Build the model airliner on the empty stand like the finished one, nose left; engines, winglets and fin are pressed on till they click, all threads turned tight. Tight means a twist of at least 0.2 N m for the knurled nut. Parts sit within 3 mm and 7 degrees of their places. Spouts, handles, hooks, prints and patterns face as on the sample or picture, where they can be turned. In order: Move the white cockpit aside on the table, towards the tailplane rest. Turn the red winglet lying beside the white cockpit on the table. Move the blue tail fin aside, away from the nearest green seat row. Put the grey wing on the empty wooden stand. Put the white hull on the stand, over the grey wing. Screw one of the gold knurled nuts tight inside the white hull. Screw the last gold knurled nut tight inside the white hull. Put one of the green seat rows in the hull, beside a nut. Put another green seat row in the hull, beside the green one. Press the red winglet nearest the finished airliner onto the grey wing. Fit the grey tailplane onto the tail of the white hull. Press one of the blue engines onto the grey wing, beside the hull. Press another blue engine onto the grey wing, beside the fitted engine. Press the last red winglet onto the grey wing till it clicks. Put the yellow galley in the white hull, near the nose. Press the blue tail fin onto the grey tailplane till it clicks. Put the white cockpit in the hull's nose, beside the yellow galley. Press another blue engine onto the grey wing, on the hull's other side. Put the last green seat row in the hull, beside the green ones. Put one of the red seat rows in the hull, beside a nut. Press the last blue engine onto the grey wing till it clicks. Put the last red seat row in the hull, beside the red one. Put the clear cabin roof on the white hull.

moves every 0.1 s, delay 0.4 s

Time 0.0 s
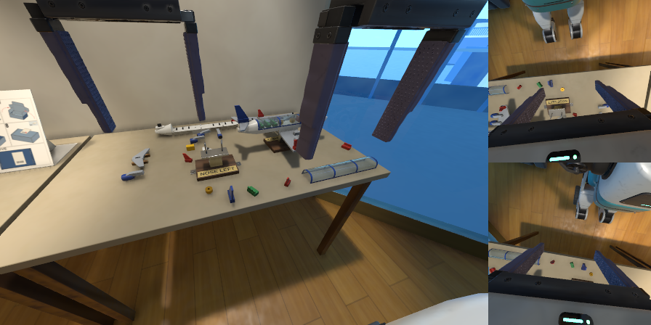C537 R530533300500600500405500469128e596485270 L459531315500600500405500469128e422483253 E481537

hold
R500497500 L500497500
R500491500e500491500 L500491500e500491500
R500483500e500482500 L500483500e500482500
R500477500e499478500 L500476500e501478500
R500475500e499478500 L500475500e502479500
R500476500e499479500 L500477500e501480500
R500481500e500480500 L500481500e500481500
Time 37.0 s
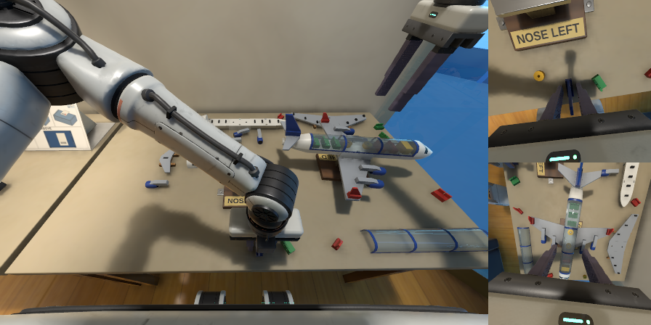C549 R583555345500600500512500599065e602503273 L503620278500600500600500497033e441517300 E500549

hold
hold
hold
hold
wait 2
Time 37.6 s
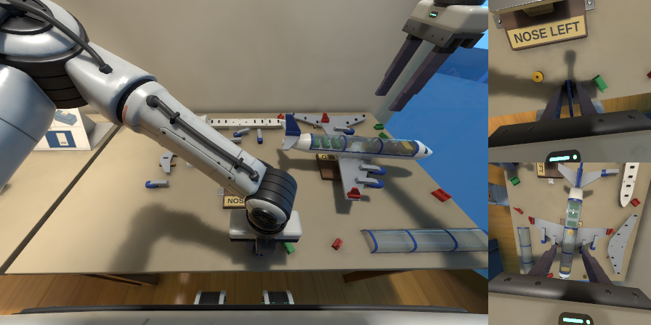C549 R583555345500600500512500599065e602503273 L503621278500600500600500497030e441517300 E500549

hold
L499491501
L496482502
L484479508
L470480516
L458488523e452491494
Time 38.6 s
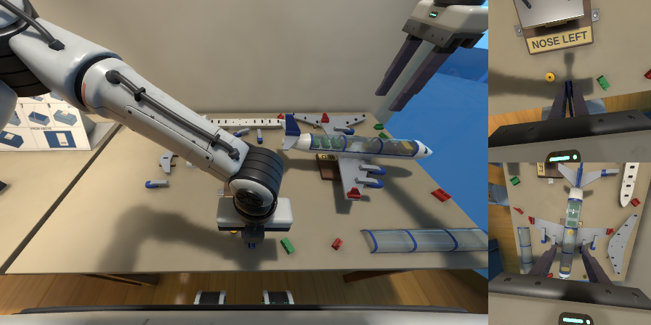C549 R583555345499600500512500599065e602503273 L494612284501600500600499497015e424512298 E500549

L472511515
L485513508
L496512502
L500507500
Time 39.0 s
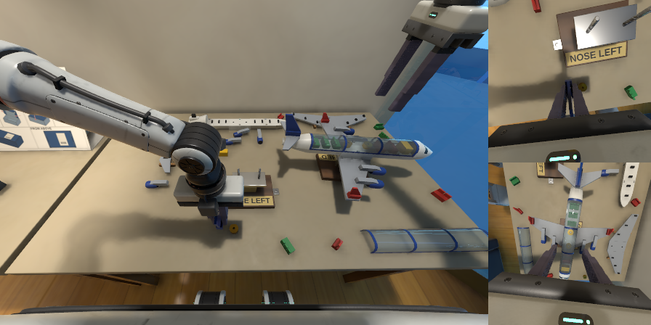C549 R583555345500600500512500599065e602503273 L473613295501600499600499497015e403514293 E500549

hold
hold
hold
L500503500e504498501
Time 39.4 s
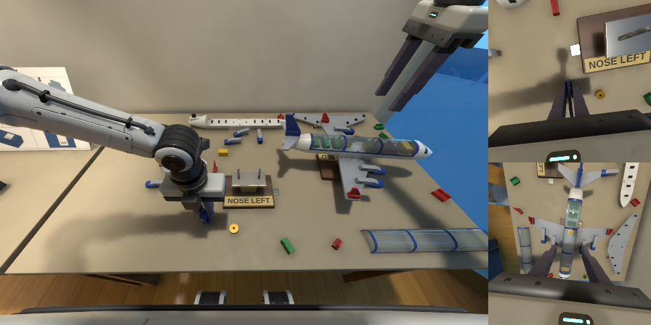C549 R583555345500600500512500599065e602503273 L467618298500600500600500497015e400517293 E500549

L500506500
L501506500
L501506500
L500504500
hold
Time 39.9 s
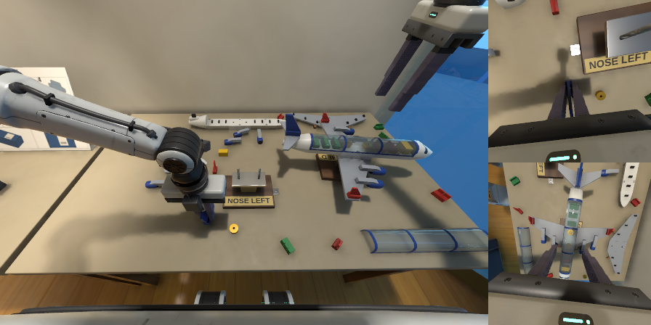C549 R583555345500600500512500599065e602503273 L467620298500600500600500497015e401517293 E500549

hold
L500500500
hold
hold
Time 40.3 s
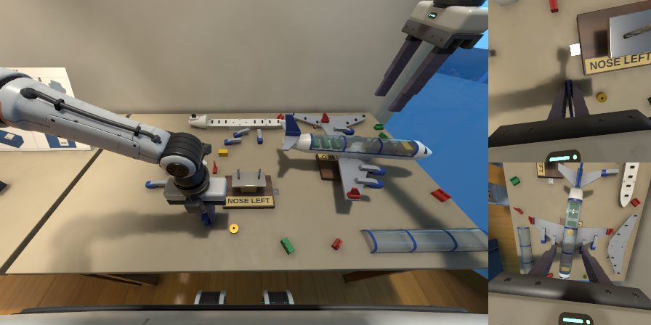C549 R583555345500600500512500599065e602503273 L467621298500600500600500497015e401518294 E500549

hold
L500500500500500500510
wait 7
L500490500
L499478500
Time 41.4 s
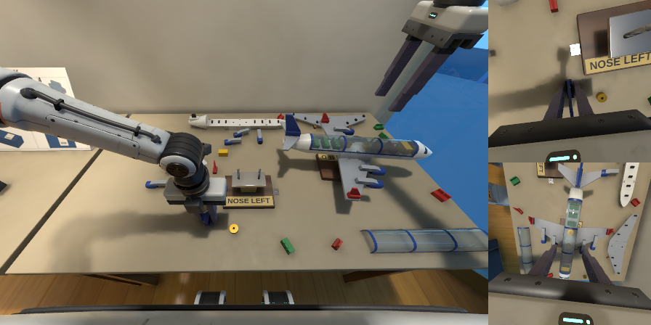C549 R583555345500600500512500599065e602503273 L467621298500600500600500497025e401518294 E500549

L496462501
L490451503e484477481
L478457506e475481476
L469472507
L472486507
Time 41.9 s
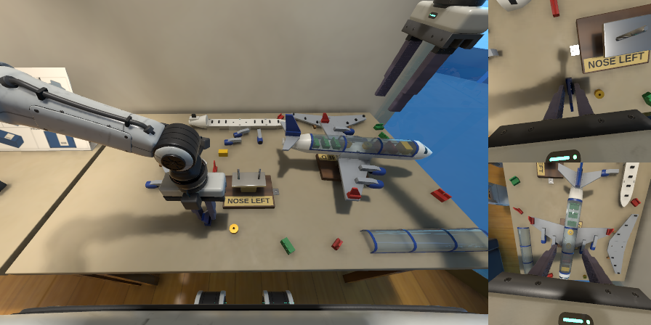C549 R583555345500600500512500599065e602503273 L467612299500600500600500497025e398513291 E500549

L481495505
L490499502
hold
hold
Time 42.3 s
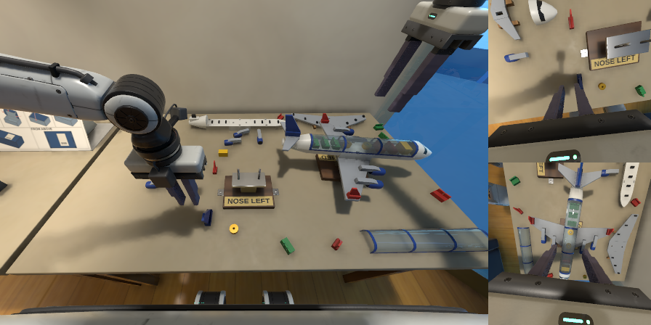C549 R583555345500600500512500599065e602503273 L456598302501600500600499497025e387509281 E500549

hold
B500500502
B500500506
B500500512
B500500519
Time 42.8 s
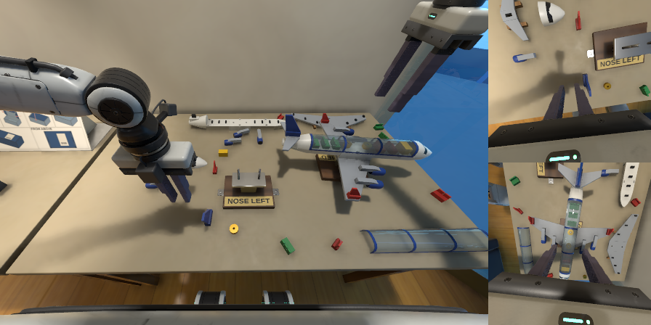C549 R583556345500600500512500599065e602503273 L453598302500600500600500497025e384510279 E500549

B500500526
R499500500 B500500533
B500500539
R499500501 L499500500 B500500544
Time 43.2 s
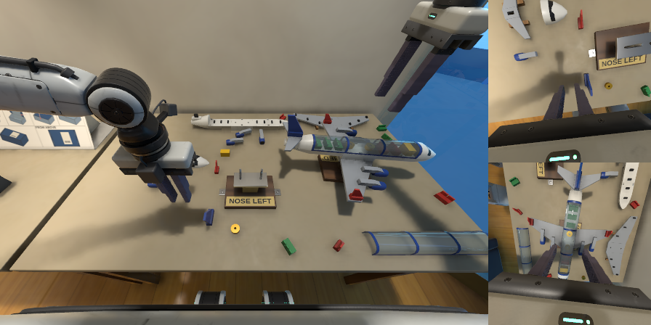C549 R583556345499600500512500599065e602503274 L453598302500600500600500497025e384510278 E500549

B500500549
B500500555
B500500560
R499500500 B500500564
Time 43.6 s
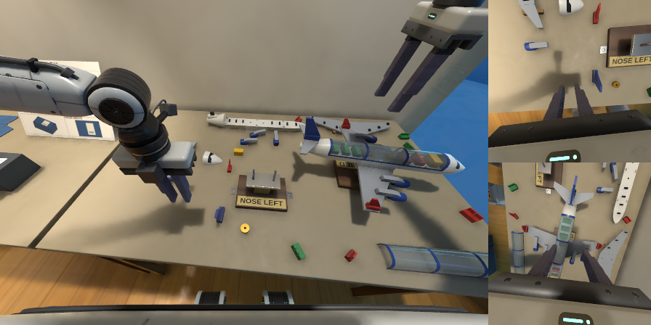C549 R583556345500600500512500599065e601503276 L453598302500600500600500497025e383510277 E500549

B500500568
B500500571
B500500574
B500500577
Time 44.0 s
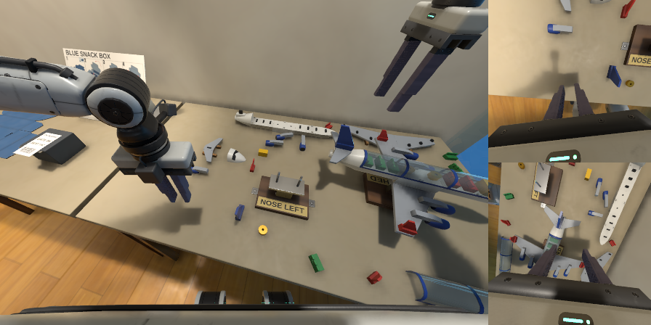C549 R583556345500600500512500599065e600503277 L453598302500600500600500497025e383510276 E500549

B500500580
B500500581
B500500582
B500500582
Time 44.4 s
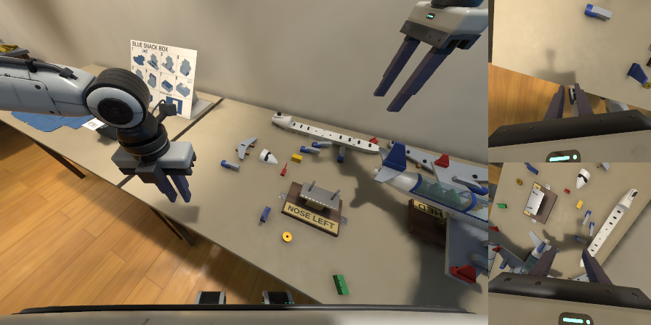C549 R583556345500600500512500599065e600503277 L453598302500600500600500497025e382510276 E500549

B500500582
B500500582
B500500581
B500500579
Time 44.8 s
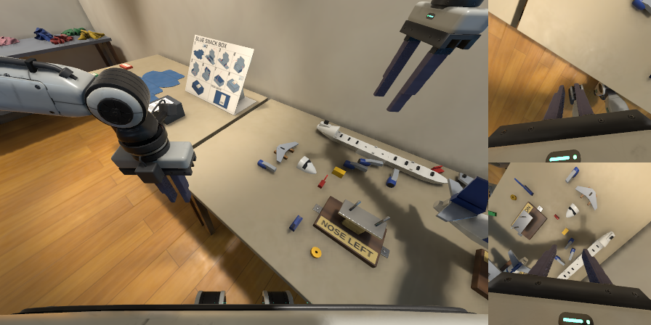C549 R583556345500600500512500599065e600503277 L453598302500600500600500497025e382510276 E500549

B500500577
B500500574
B500500571
B500500567
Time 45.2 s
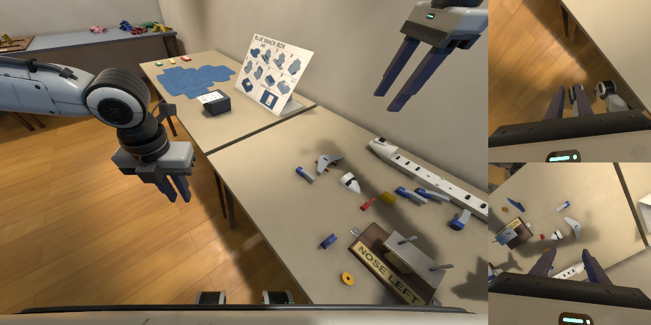C549 R583556345500600500512500599065e600503277 L453598302500600500600500497025e382510276 E500549

B500500563
B500500559
B500500554
B500500549
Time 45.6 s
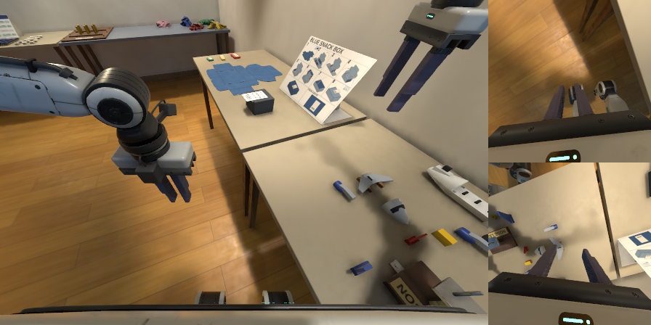C549 R583556345500600500512500599065e600503277 L453598302500600500600500497025e383510276 E500549

B500500543
R501500500 B500500537
B500500531
B500500525
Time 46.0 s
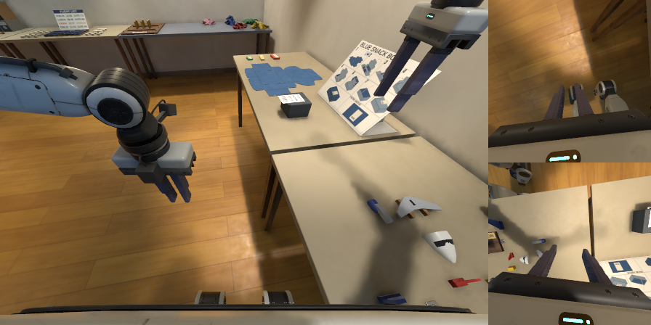C549 R583556345500600500512500599065e601503276 L453598302500600500600500497025e383510277 E500549

B500500518
R501500499 L501500500 B500500512
hold
B496500501
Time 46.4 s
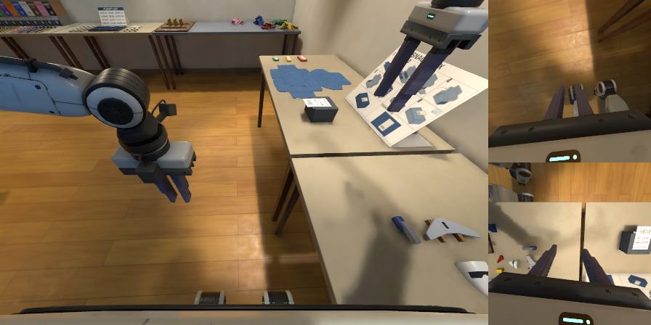C549 R583556345500600500512500599065e601503275 L453598302500600500600500497025e384510278 E500549

B486500500
B474500500
B463500500
B454500500
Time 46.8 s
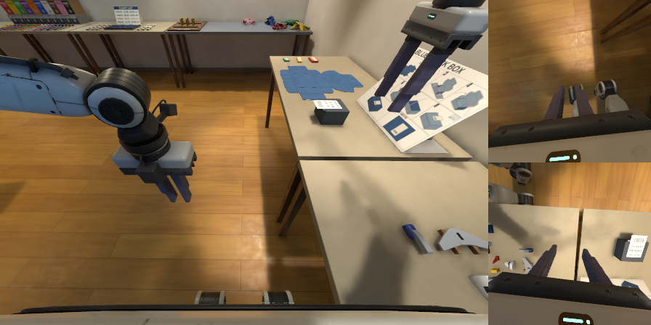C549 R583556345500600500512500599065e602503273 L453598302500600500600500497025e385510279 E500549

L500500500 B447500500
B442500500
B438500500
B436500500
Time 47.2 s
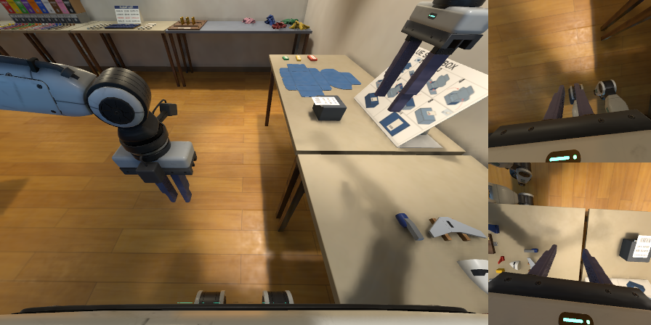C549 R583556345500600500512500599065e602503270 L453598302500600500600500497025e385510276 E500549

B437500501
B440500501
B444500500
B451500500
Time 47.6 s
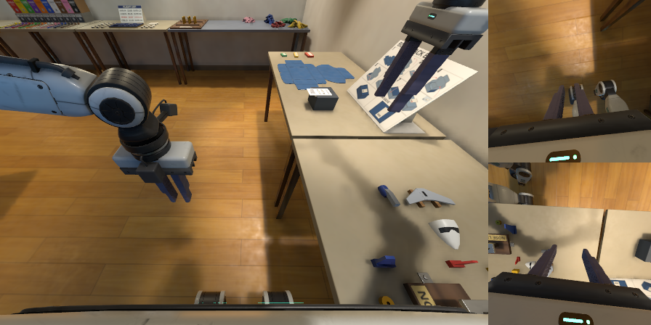C549 R583556345500600500512500599065e602503270 L453598302500600500600500497025e385510276 E500549

B460500500
B469500500
B480500500
B491500500
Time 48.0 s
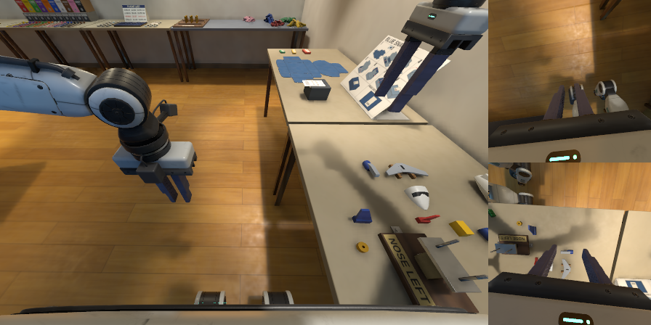C549 R583555345500600500512500599065e602503271 L453598302500600500600500497025e385510277 E500549

B499500494
B501500482
B501500467
R502500498 B500500454
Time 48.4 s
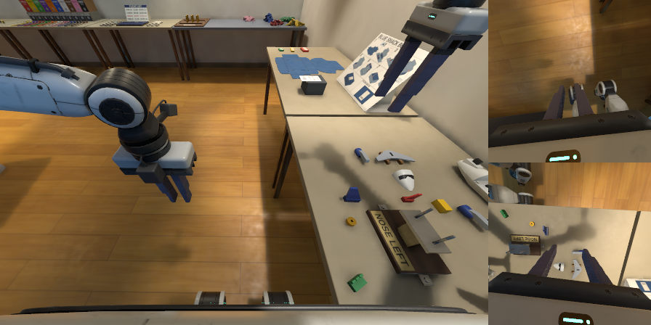C549 R583555345500600501512499599065e602503274 L453598302500600500600500497025e385510280 E500549

R502500499 L501500500 B499500443
B499500435
L501500500 B500500431
B500500430
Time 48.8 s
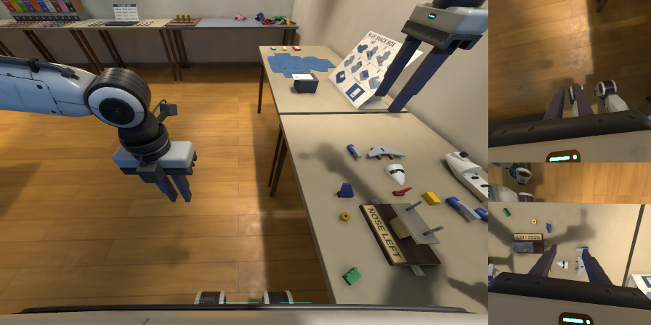C549 R583556345500600500512500599065e604503271 L453598302500600500600500497025e386510282 E500549

R500500500 B500500432
B500500437
B500500446
B500500457
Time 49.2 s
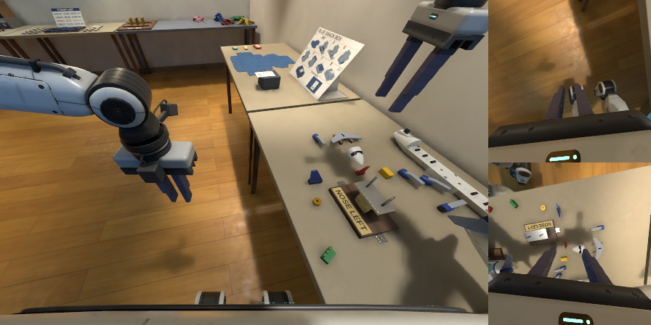C549 R584556345499600500512500599065e604503270 L454598302500600500600500497025e387510283 E500549

B500500470
R499500500 B500500485
R498500501 L499500499
hold
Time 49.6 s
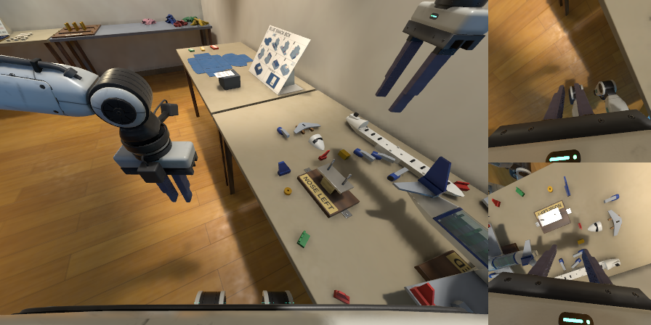C549 R584556345499600500512500599065e603503271 L454598302500600500600500497025e386510281 E500549

L499500500
hold
hold
hold
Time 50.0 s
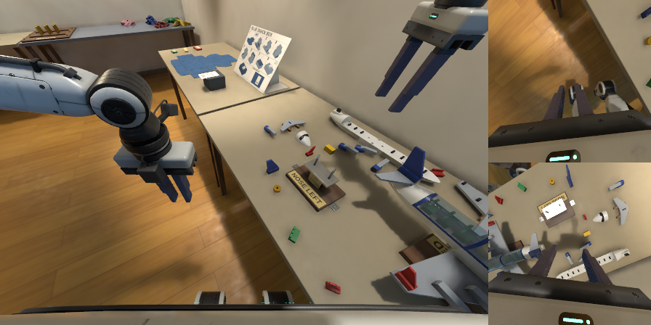C549 R583556345499600500512500599065e602503273 L453598302500600500600500497025e385510280 E500549

R508502495500502500540
R517504489499505500540
R530508480498509499540
R541510473498512499540
R547512470498514499540
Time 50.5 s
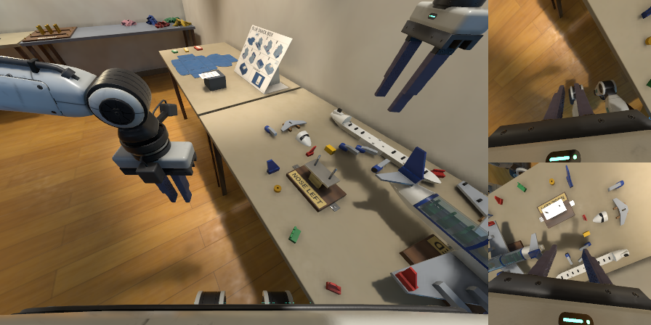C549 R584556345500600500512500599065e604504272 L453598302500600500600500497025e385510280 E500549

R549513468498515498527
R549514468498514498500e523514469
R549514468497514498500
R548516468497514498500
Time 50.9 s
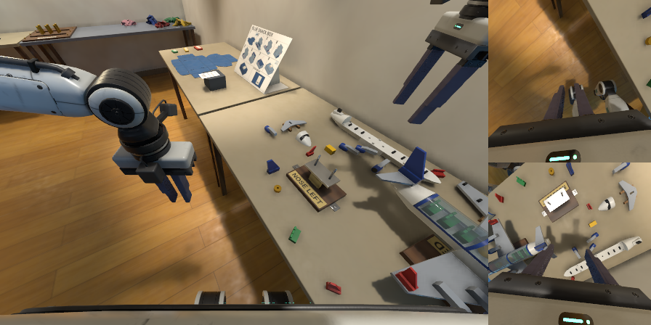C549 R599559335500600498527502596101e614508262 L453598302500600500600500497025e385510280 E500549

R548518469498514498500
R548519469498514498500
R548520469497514497500
R547522470498514497500
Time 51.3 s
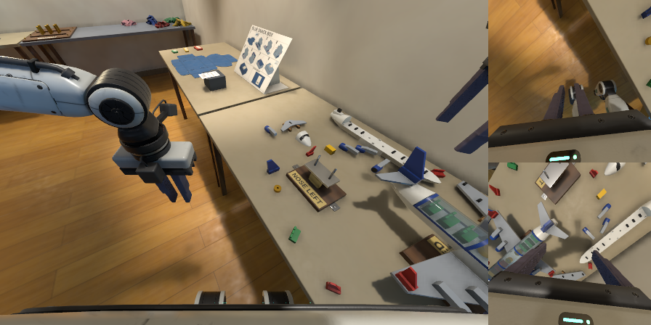C549 R620566320502600495548504588117e623516249 L453598302500600500600500497025e384510280 E500549

R547524470498514497500
R546525470498514497500
R545526471498513497500
R545526471498513496500
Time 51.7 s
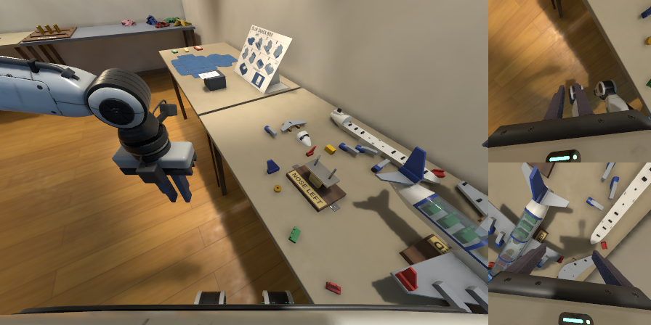C549 R642575306503600491566505575117e629526239 L453598302500600500600500497025e384510280 E500549

R545527471498513496500
R544529472499512496500
R541531474499511497500
R530534482499509497500
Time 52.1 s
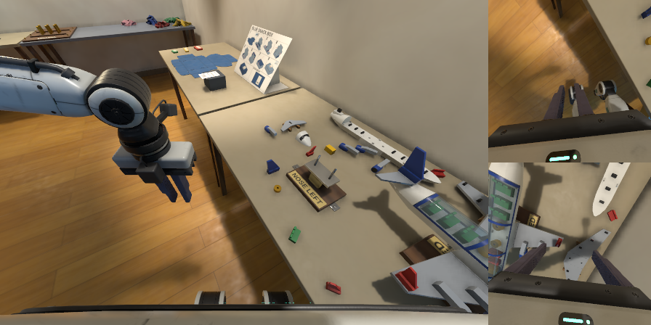C549 R662586293504599488580504559117e630534232 L453598302500600500600500497025e384510280 E500549

R518534491500505498500
R508527496
R502517499500500499500
R500508501
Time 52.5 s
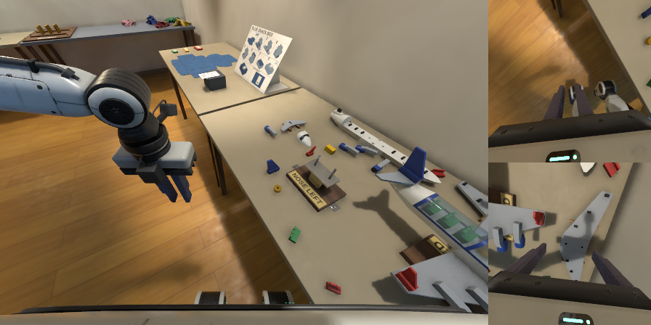C549 R680600280506599484590502543117e631537231 L453598302500600500600500497025e384510280 E500549

hold
hold
hold
hold
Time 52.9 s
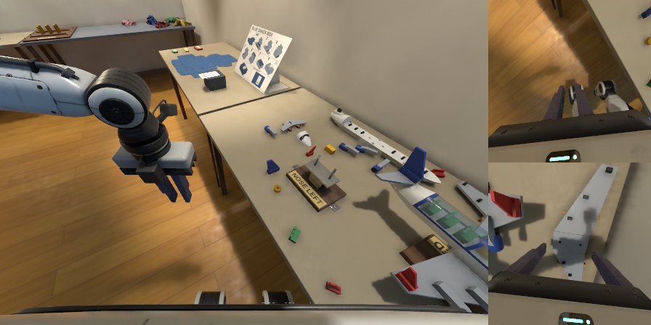C549 R683610278507598484591501541117e631538232 L453598302500600500600500497025e385510280 E500549

hold
R500500501
hold
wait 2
R499506500
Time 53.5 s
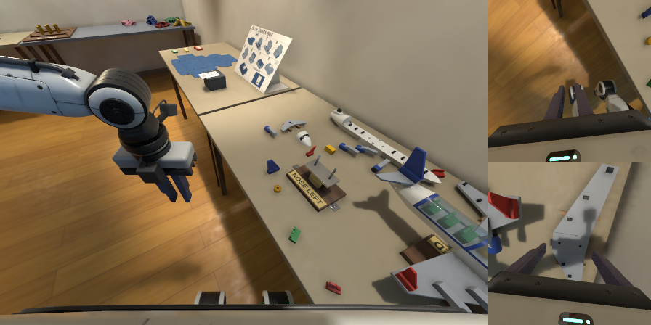C549 R683610279507598484591500541117e631537232 L453598302500600500600500497025e385510280 E500549

R499512500
R500515500
R500515500
R500512500
R500508500
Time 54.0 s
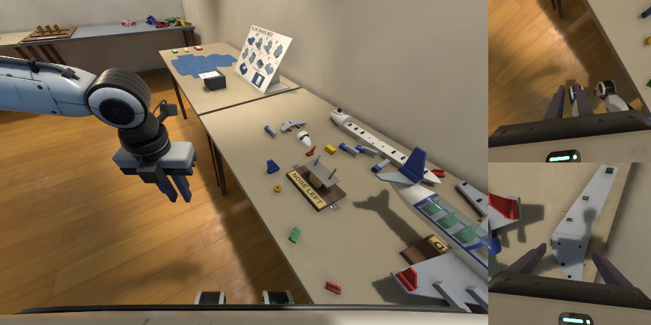C549 R683612279507598484591500541117e631538232 L453598302500600500600500497025e385510280 E500549

hold
R500501500
R500500500500500500475
hold
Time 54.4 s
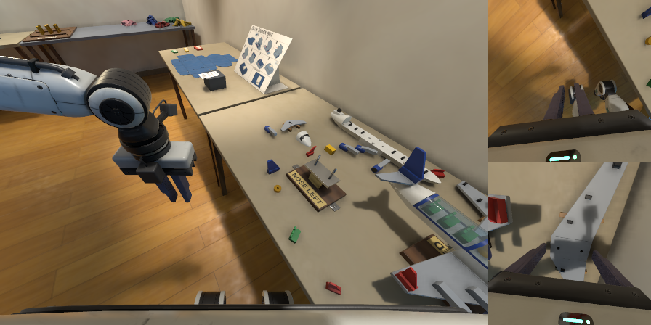C549 R683618279507598484591500541117e630538233 L453598302500600500600500497025e385510280 E500549

hold
hold
hold
hold
hold
